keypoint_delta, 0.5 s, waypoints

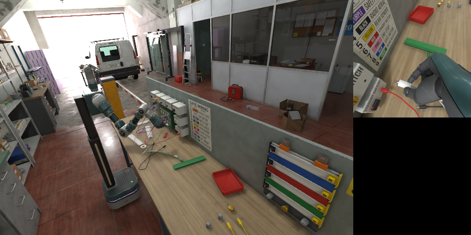R -171 673 1267, 46 76 45, 49 20 -85, 2, tips 16 34 125, 16 58 125, 6 45 63, -10 43 56, -22 42 51. Base. Camera 1763, -5 44 90, 99 11 0

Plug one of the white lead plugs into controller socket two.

R524521529492509492488507499t501509498i501492498m500500501r500499500l501499501 B500500500
